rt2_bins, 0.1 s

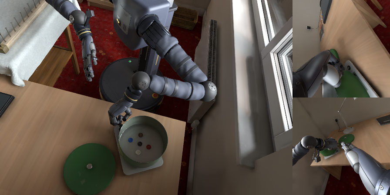R 322 208 165, -55 64 -54, 79 61 -8, 29, tips 55 104 75, 27 143 97, 4 153 102, -18 145 97, -40 121 87. L 380 459 55, 10 53 -84, -91 39 14, 0, tips 21 -44 80, 18 -48 124, 6 -44 74, -10 -40 66, -22 -39 60. Camera 569 758 842, -38 -39 -84, -83 53 14

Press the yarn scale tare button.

0 128 128 128 128 128 128 178 128 128 128 128 128 128 128 128 128 128 128 128 128 128 128 128 129 123 128 128 128 255 128 128 128 128 128 128 128 128 128 128 128 128 128 128 128
